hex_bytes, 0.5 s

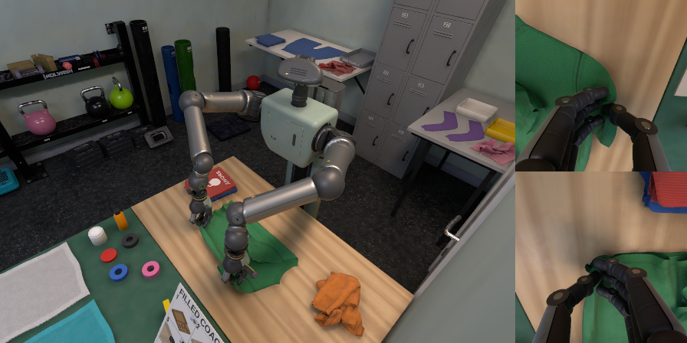R -209 995 793, -4 100 -4, 72 6 69, 0, tips 0 -10 145, 23 -1 144, 0 7 148, -23 -2 144. L -50 976 530, -4 100 -3, -72 -5 -69, 1, tips 0 11 144, 23 1 144, 0 -7 148, -23 3 145. Base. Camera 1824, 2 66 75, 100 -3 0

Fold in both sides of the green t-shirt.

7F68767909427E6803FFF8008008008008008008008008008008008007F466E63B6CD801805FFF800800800800800800800800800800800800800800800
